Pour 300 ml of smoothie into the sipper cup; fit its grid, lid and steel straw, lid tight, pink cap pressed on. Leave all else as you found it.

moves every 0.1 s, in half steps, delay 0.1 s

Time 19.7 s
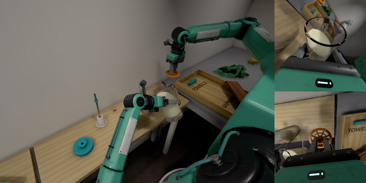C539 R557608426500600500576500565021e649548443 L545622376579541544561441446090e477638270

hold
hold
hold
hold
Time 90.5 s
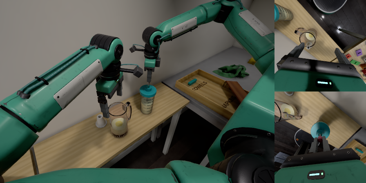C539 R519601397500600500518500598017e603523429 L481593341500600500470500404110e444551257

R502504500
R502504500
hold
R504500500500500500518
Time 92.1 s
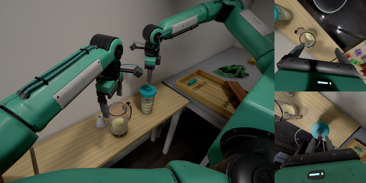C539 R520597397500600500518500598035e604522429 L481593341500600500470500404110e444551257

R577486516500500500540e571488516
R595494519500500500540
R601498521500500500540
R601498521500500500540
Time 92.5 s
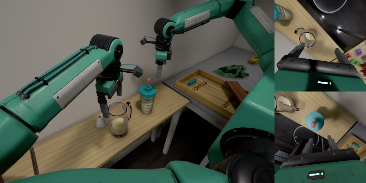C539 R537592400500600500518500598073e625520433 L481593341500600500470500404110e444552257

R597498519500500500529e597508511
R589498515e588508505
R579498514e576514504
R559498511e558514501
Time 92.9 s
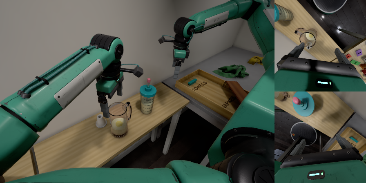C539 R557592404499600500518500598110e645522435 L481593341500600500470500404110e444551257

R538500508e534512500
R518500503e516506501
hold
hold
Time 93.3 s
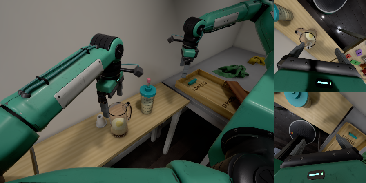C539 R564593406499600500518500598110e651523435 L481593341500600500470500404110e444551257

hold
hold
hold
hold
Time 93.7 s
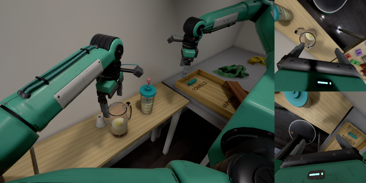C539 R564593406500600500518500598110e651523435 L481593341500600500470500404110e444551257

hold
hold
hold
hold
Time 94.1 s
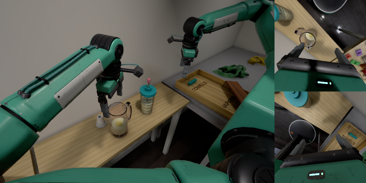C539 R564593406500600500518500598110e651523435 L481593341500600500470500404110e444551257

hold
hold
hold
hold
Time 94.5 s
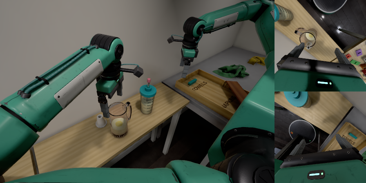C539 R564593406500600500518500598110e651523435 L481593341500600500470500404110e444551257

hold
hold
hold
hold
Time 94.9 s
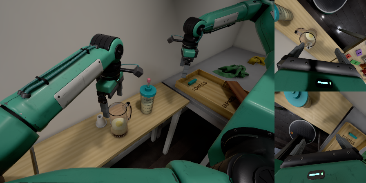C539 R564593406500600500518500598110e651523435 L481593341500600500470500404110e444551257

done
